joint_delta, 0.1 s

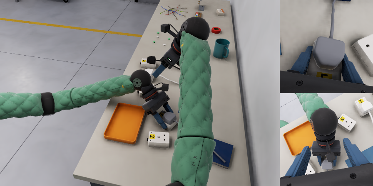R joints 82 18 -58 77 -79 99 -57, 861 65 1097, -21 46 -86, 88 47 4, 68. L joints 47 23 -39 95 -109 73 -27, 870 -5 868, 23 -72 -66, -95 -30 0, 54. Torso joints 581. Camera 401 -530 1613, 40 65 -65, 85 -52 1

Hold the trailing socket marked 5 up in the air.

R500500500500500500500500 L501499500499501500500518
